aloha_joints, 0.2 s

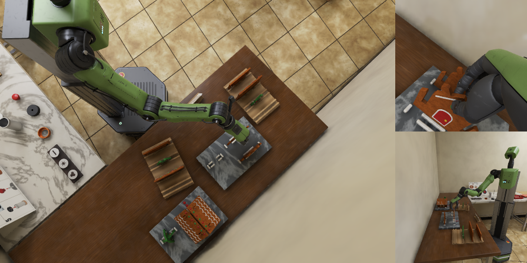R joints 38 22 73 -77 33, 665 -387 168, 8 3 -100, 76 -64 4, 2, tips 18 42 122, 22 61 123, 5 58 121, -12 70 122. Torso joints 813. Base. Camera 472 -570 1397, 1 16 -99, 100 -2 0
[0.671, 0.376, 1.266, -1.335, 0.580, 0.03, 0.018, 0.042, 0.122, 0.022, 0.061, 0.123, 0.005, 0.058, 0.121, -0.012, 0.070, 0.122, 0.813, 0.000, 0.000, 0.000]

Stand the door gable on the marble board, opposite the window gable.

[0.656, 0.370, 1.227, -1.286, 0.583, 0.00, 0.018, 0.056, 0.116, 0.022, 0.054, 0.120, 0.004, 0.053, 0.119, -0.012, 0.070, 0.122, 0.813, 0.000, 0.000, 0.000]
